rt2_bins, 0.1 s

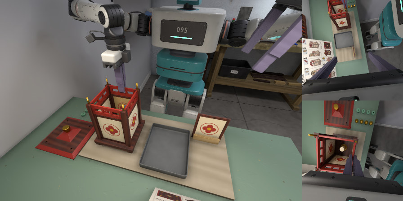R 429 -166 229, 0 0 -100, -99 -11 0, 5. L 386 245 409, 2 -31 -95, -100 -8 0, 128. Base. Camera 840 122 552, -73 -28 -62, -37 93 1

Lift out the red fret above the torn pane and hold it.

0 128 128 128 128 128 128 255 128 128 128 128 128 128 0 128 128 128
